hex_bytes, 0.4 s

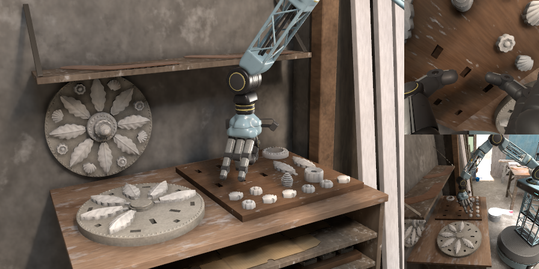R 121 467 1291, 1 100 0, -45 1 -89, 48, tips 0 -37 159, 30 125 157, 0 35 161, -30 118 162. Base. Camera 541, -1 27 96, 100 5 0

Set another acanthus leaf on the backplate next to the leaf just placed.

A4F34A8637E67FAD15AEA800800800800800800800800800800800800800800800
